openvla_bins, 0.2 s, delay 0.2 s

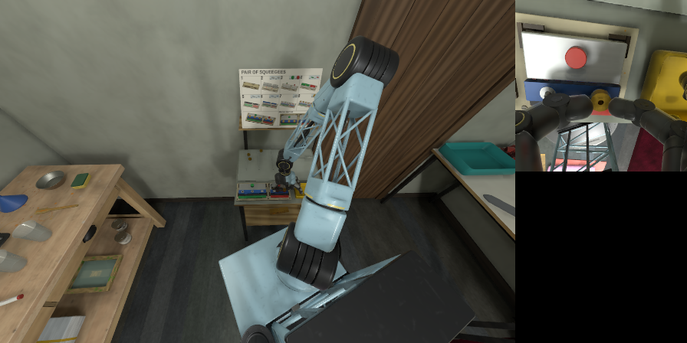R 165 111 1051, 11 61 78, 99 -14 -3, 15, tips 0 -21 158, 30 96 176, 0 18 160, -30 94 176. Camera 936, 0 -63 -78

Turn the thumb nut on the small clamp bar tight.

128 128 128 128 174 186 1 128 128 128 128 128 128 128 128 128 128 128 128
